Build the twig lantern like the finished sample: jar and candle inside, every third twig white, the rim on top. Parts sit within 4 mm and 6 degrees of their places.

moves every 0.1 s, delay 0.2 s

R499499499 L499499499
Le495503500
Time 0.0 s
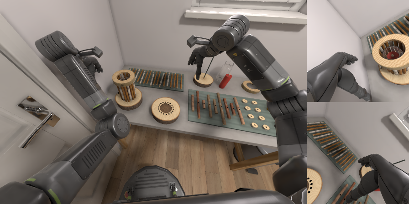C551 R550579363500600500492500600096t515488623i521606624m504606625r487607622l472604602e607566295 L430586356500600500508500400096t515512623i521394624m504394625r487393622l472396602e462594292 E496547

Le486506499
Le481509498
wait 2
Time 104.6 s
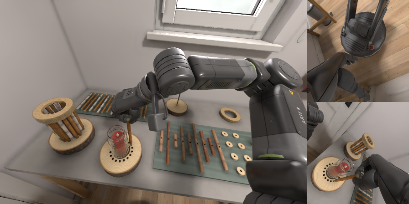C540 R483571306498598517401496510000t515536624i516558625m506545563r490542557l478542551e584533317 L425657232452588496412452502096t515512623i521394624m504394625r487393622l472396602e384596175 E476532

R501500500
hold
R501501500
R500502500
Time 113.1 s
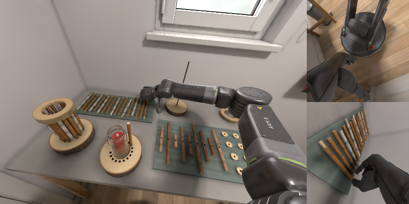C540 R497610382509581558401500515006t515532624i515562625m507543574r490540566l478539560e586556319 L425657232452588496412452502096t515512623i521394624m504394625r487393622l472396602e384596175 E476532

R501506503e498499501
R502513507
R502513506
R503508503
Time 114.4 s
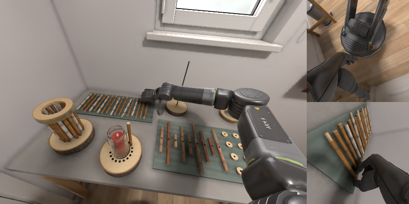C540 R499616384509581557401500515004t515533624i515561626m507543574r490540566l478539560e586557319 L425657232452588496412452502096t515512623i521394624m504394625r487393622l472396602e384596175 E476532

Rt500502499i500498499
Rt500503499i500496499m500500499r500500498l500500499
R500500501m500500497r500500497l500500498
R501499508t501505499i501495499
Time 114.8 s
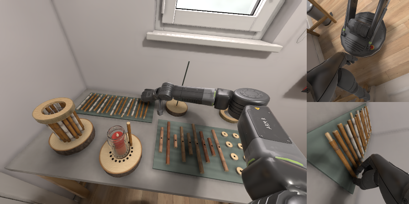C540 R499616384509581558401500515000t515536625i516558626m507543574r490540566l478539560e586557319 L425657232452588496412452502096t515512623i521394624m504394625r487393622l472396602e384596175 E476532

R503499516m500500497r500500497l501500498
R504499522
R504500522
R503500516
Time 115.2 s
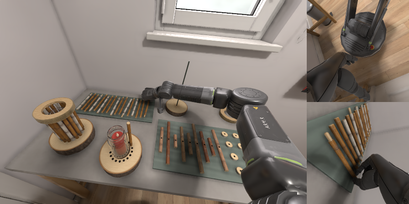C540 R500616390509581557401500515000t515536624i516557626m507543570r490540562l479539557e584557320 L425657232452588496412452502096t515512623i521394624m504394625r487393622l472396602e384596175 E476532

R502500509t500503499i500497499l500500499
R501500503t500501500i500499500l500500499
Rt500499500i500501500l500500501
Rt500498500i500501500l500500501
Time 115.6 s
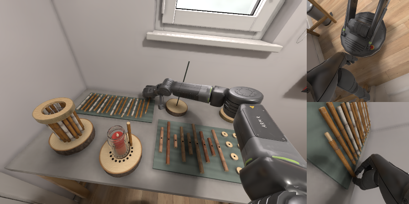C540 R500616394509581557401500515000t515536624i516557626m507543570r490540562l479539556e582557321 L425657232452588496412452502096t515512623i521394624m504394625r487393622l472396602e384596175 E476532

Rt501498500i500502500
Rt501497500i500503500
Rt501496500i500504500
Rt500497500
Rm500500502r500500502l500500501
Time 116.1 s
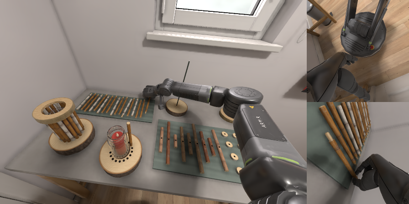C540 R500616394509581557401500515004t515533625i516560626m507543570r490540562l479539557e582557321 L425657232452588496412452502096t515512623i521394624m504394625r487393622l472396602e384596175 E476532

Rl500500502
R500498500r500500502
R501498505m500500502r500500502
R502498509501500500500m500500502r500500502l501500501
R502500508t500501500
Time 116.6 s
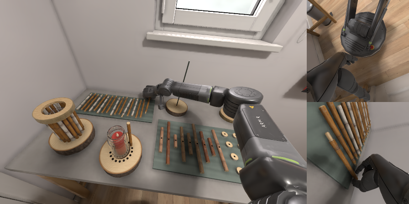C540 R500616394509581557401500515007t515531625i516563626m507543572r490540564l478539558e582557321 L425657232452588496412452502096t515512623i521394624m504394625r487393622l472396602e384596175 E476532

R501503503
R501503500
Rm499500501
R500499499
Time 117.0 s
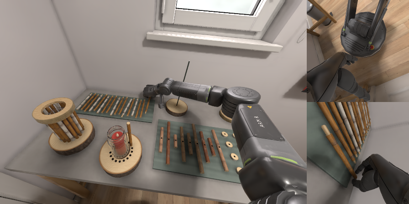C540 R501617397509581558401500515007t515531625i516563626m507543574r490540566l479539559e580558321 L425657232452588496412452502096t515512623i521394624m504394625r487393622l472396602e384596175 E476532

hold
hold
Rt500505500i500493500
hold
Rt500505500i500493500
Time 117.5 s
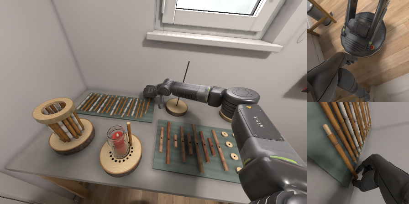C540 R501617397509581558401500515006t515532625i516563626m506543574r490540566l479539559e580558321 L425657232452588496412452502096t515512623i521394624m504394625r487393622l472396602e384596175 E476532

Rt500502499i500496499
Rt500503499i501495498m500500499r500500499l500500499
Ri501496498m500500498
R501497499499501500500r500500498
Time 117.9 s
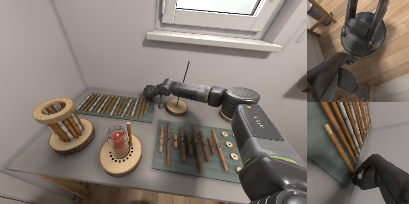C540 R501617397509581558401500515002t515534625i516558626m506543574r490540565l479539559e580558321 L425657232452588496412452502096t515512623i521394624m504394625r487393622l472396602e384596175 E476532

R503494498499502500500l500500499
R505489496499504500500
R507484494497506501500e508489497
R508480492496507501500
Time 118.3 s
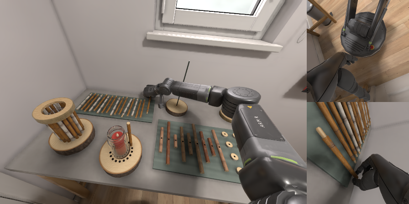C540 R502616396510582557402501517002t515534625i516558626m506543573r490540564l479539558e581557321 L425657232452588496412452502096t515512623i521394624m504394625r487393622l472396602e384596175 E476532

R508479491495508501500
R508479490495508501500
R507479490495507501500
R506480489494507502500
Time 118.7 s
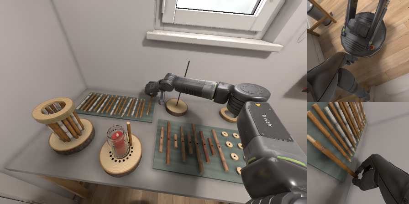C540 R505608393515585550404500528002t515534625i516557626m506543573r490540564l479539558e584553320 L425657232452588496412452502096t515512623i521394624m504394625r487393622l472396602e384596175 E476532

R505481489494507502500
R505482489494507502500
R504483488493506503500
R504484488493506503500
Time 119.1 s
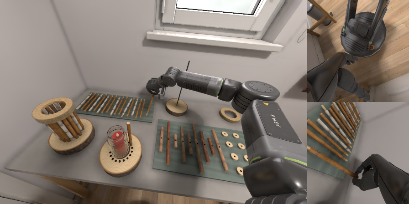C540 R507601389517589542407500537002t515534625i516557626m506543573r490540564l479539558e587550319 L425657232452588496412452502096t515512623i521394624m504394625r487393622l472396602e384596175 E476532

R503484488492505503500
R502485488492505503500
R502486488492505504500
R502487488492505505500
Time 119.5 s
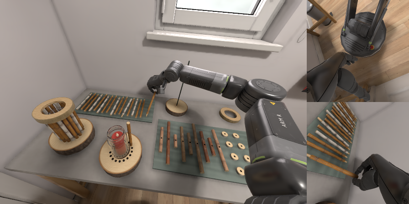C540 R508595384516594531410501544002t515534625i516557626m506543573r490540564l479539558e589547318 L425657232452588496412452502096t515512623i521394624m504394625r487393622l472396602e384596175 E476532

R501488489491505505500
R501489489491505505500e501494499
R500489490490505505500
R500490490490505506500
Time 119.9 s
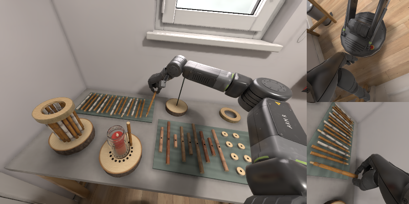C540 R509591379511598519413500550002t515534625i516557626m506543573r490540564l479539558e590546317 L425657232452588496412452502096t515512623i521394624m504394625r487393622l472396602e384596175 E476532

R500491491490504506500
R501492491490504506500
R500492492490503507500
R500494493492503506500
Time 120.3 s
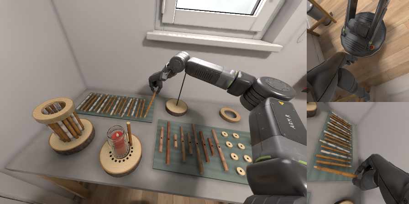C540 R508588375504600504416501555002t515534625i516557626m506543573r490540564l479539558e591545316 L425657232452588496412452502096t515512623i521394624m504394625r487393622l472396602e384596175 E476532

hold
hold
hold
hold
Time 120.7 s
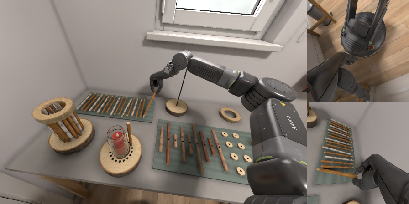C540 R508586373498600497418500557002t515534625i516557626m506543573r490540564l479539558e592546316 L425657232452588496412452502096t515512623i521394624m504394625r487393622l472396602e384596175 E476532

hold
Rt502508497i501494498m500500498l500500499
R499497498t502512496i501490497m501500497r500501498l500500498
R494489492505498498500t502514495i501488496r500500497
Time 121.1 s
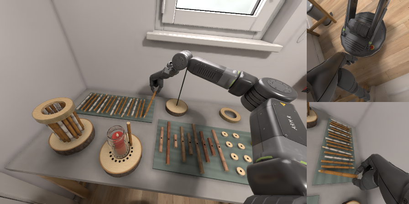C540 R508586373498600497418500557001t515534625i516557626m506543572r490540564l479539558e592546316 L425657232452588496412452502096t515512623i521394624m504394625r487393622l472396602e384596175 E476532

R488480484511497495500i502488496m500500497l501501498
R483475477515496493500t501512496m500500497r500500497l501501498
R481474473515496493500m500500497l501501498
R478476470515496493500e494482500
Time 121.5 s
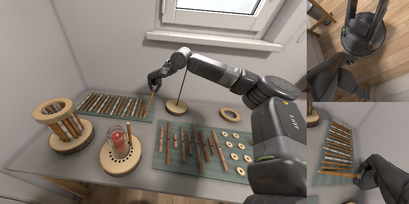C540 R505582370503600507416499555000t515536624i516557626m506544569r490540561l479540556e592544315 L425657232452588496412452502096t515512623i521394624m504394625r487393622l472396602e384596175 E476532

R476478468515497493500m500500497r499501497l500500498e488479502
R473483464514497493500e483480504
R470486460514496493500e477482506
R470489459514496493500m500501498r500501498l500501498e473480506
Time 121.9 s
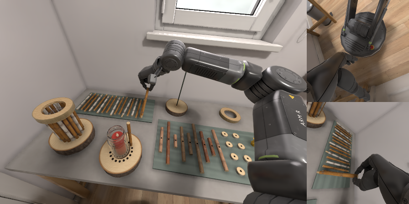C540 R495572357512595530413496549000t515536624i516557626m507544565r490541558l479540553e587535316 L425657232452588496412452502096t515512623i521394624m504394625r487393622l472396602e384596175 E476532

R470491458515496493500
R470492459515497493500
R470494458515496493500
R470496458514496493500
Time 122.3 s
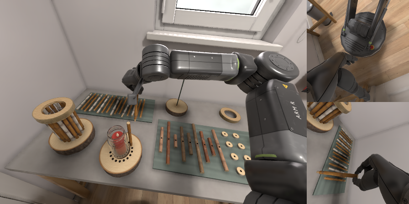C540 R483568341519585550410495544000t515536624i516557626m507545564r490542556l478541551e574527319 L425657232452588496412452502096t515512623i521394624m504394625r487393622l472396602e384596175 E476532

R471497458513496494500e447477497
R472498460510495495500
R473499464507494497500
R474501467503493499500
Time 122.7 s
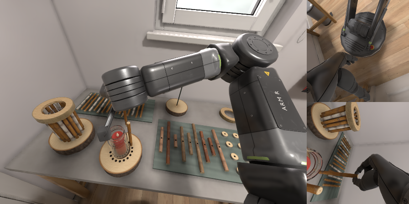C540 R471566325522572565407495537000t515536624i516557626m507545564r490542556l478541551e554518318 L426657232452588496412452502096t515512623i521394624m504394625r487393622l472396602e384596175 E476532

R475502468501492500500
R479503468500492500500e472495494
R483504466500492500500
R488506468499491500500
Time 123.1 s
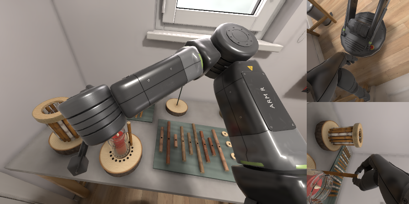C540 R461567312516570570404495527000t515536624i516557626m507545564r490542556l478541551e540516316 L425657232452588496412452502096t515512623i521394624m504394625r487393622l472396602e384596175 E476532

R493506473499492500500
R498503485500495501500
hold
hold
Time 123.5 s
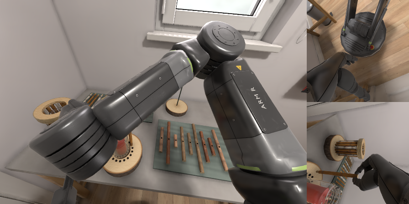C540 R457569303510570570402495518000t515536624i516557626m507545564r490542556l478541551e535516315 L425657232452588496412452502096t515512623i521394624m504394625r487393622l472396602e385596175 E476532

hold
hold
Rt502512497m500500499r500501500
R502500500
hold
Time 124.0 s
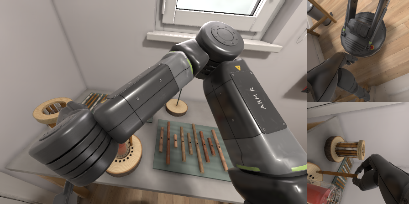C540 R457570302509570571402494517000t515536624i516557626m507545564r490542556l478541551e534516315 L425657232452588496412452502096t515512623i521394624m504394625r487393622l472396602e384596175 E476532

hold
hold
R507499505
R512500509500500501500
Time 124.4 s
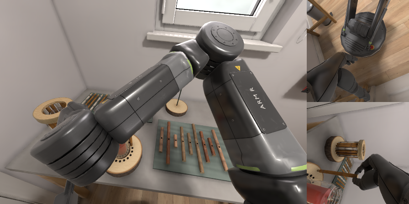C540 R457570302509570571402494517000t515536625i516557626m507545563r490543556l478541551e534516315 L425657232452588496412452502096t515512623i521394624m504394625r487393622l472396602e384596175 E476532

R516501509500500502500
R515501504
R513500499
R511499497
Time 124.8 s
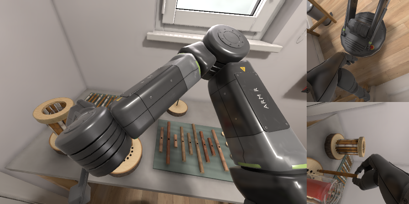C540 R462570305507570571402493517000t515536625i516557626m507545563r490543556l478541551e540518317 L425657232452588496412452502096t515512623i521394624m504394625r487393622l472396602e384596175 E476532

R507499497
R504499499
hold
hold
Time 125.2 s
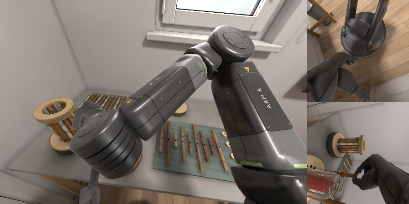C540 R465570304507570571402493517000t515536625i516557626m507545563r490543556l478541551e542518317 L425657232452588496412452502096t515512623i521394624m504394625r487393622l472396602e384596175 E476532

hold
R500500500
R500501500
R501502500
R501502500e500499500
R501503500e499498499
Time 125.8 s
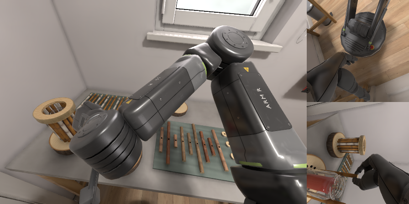C540 R464571304507570571402493517000t515536625i516557626m507545563r490543556l478541551e542518317 L425657232452588496412452502096t515512623i521394624m504394625r487393622l472396602e384596175 E476532

R501503500
hold
hold
hold
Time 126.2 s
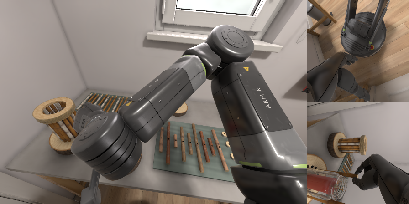C540 R464572304507570571402493517000t515536625i516557626m507545563r490543556l478541551e542518317 L425657232452588496412452502096t515512623i521394624m504394625r487393622l472396602e384596175 E476532

R501502499
R501505499
R501506500
R501505500t502509497i501491497
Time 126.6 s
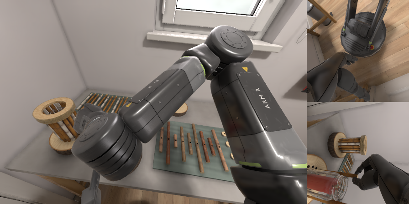C540 R464573304507570571402493517000t515536625i516557626m507545563r490543556l478541551e541518317 L425657232452588496412452502096t515512623i521394624m504394625r487393622l472396602e384596175 E476532

Rt500503499i500497499
Rt500499500i500501500
Rt500499500i500501500
Rt500498500i500502500
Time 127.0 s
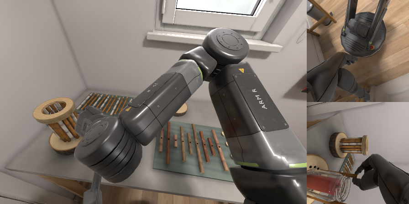C540 R464575304507570571402493517002t515535625i516558626m507545563r490543556l478541551e540519318 L425657232452588496412452502096t515512623i521394624m504394625r487393622l472396602e384596175 E476532

Rt500498500i500502500
Rt500496500i500504500
Rt500498500m500500502r500499502l500499501
Ri499502500m500499505r500498504l500499503
